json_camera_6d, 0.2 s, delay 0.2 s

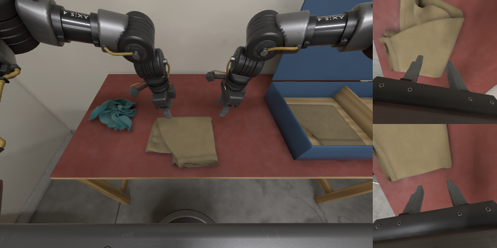R 141 -64 583, -14 53 84, -1 -85 53, 50. L -69 -57 576, 15 53 83, -1 -84 54, 50. Base. Head 0 52. Camera 577, 0 -62 -79
{"right": {"position": [0.141, -0.064, 0.583], "rotation": [-0.990, -0.067, -0.126, -0.011, -0.846, 0.533], "gripper": 0.050}, "left": {"position": [-0.069, -0.057, 0.576], "rotation": [-0.989, 0.087, 0.121, -0.007, -0.841, 0.541], "gripper": 0.050}, "base": [0.000, 0.000, 0.000], "head": [-0.002, 0.907]}

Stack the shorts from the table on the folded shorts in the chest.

{"right": {"position": [0.120, -0.074, 0.630], "rotation": [-0.998, -0.035, -0.058, -0.009, -0.776, 0.630], "gripper": 0.050}, "left": {"position": [-0.104, -0.071, 0.628], "rotation": [-0.997, 0.058, 0.049, -0.014, -0.774, 0.634], "gripper": 0.050}, "base": [0.000, 0.000, 0.000], "head": [-0.001, 0.907]}
